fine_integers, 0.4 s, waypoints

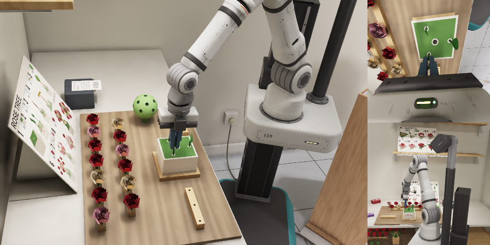R 414 -348 136, 5 -2 -100, -38 92 -4, 5. Base. Camera 1344 -228 870, -82 -9 -57, -16 98 8
41363,-34824,13572,-5991,30430,-505,512,0,0,0

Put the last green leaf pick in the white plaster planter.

41331,-34831,11557,-6007,30469,-541,1611,8,-1,7
